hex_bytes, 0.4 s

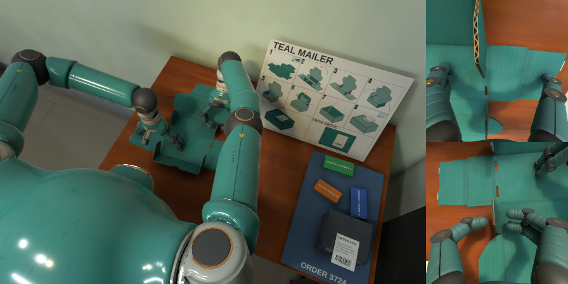R 1 867 507, -18 83 -53, -94 1 34, 28, tips 0 -23 129, 12 22 131, -12 22 131. L -199 884 472, 1 100 0, -94 1 33, 126, tips 0 86 139, 12 -83 141, -12 -83 141. Base. Camera 1644, -1 89 46, 100 1 0

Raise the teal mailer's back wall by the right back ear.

800800800800800800DB78008408008007C78018007C5801800800800800800800000800800800800800800800800800800800800
